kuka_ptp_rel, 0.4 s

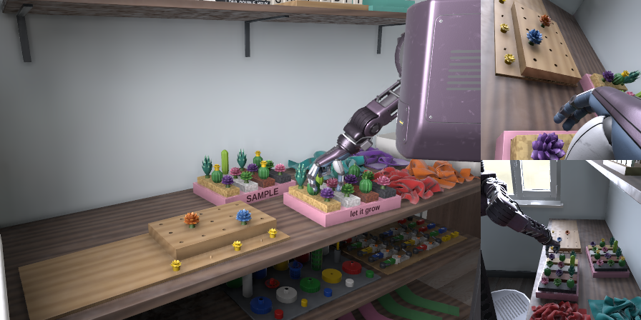R joints 83 114 -129 129 32 -20 42, 251 -366 876, -1 4 -100, 100 10 0, 49, tips 12 8 105, 21 69 105, 5 70 105, -9 36 49, -18 34 45. Torso joints 713. Base. Camera 198 674 1227, 26 -93 -26, -96 -27 -2

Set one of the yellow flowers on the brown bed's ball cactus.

PTP_REL {A1 0.30, A2 -10.39, A3 2.84, A4 4.35, A5 -3.52, A6 -6.74, A7 1.28}
GRIP(49.9)
SET_thumb({thumb_x -0.1, thumb_y 1.3, thumb_z 0.0})
SET_index({index_x -1.0, index_y -0.2, index_z 0.3})
SET_ring({ring_x 0.1, ring_y -1.6, ring_z 2.6})
SET_little({little_x 0.8, little_y -1.0, little_z 3.4})
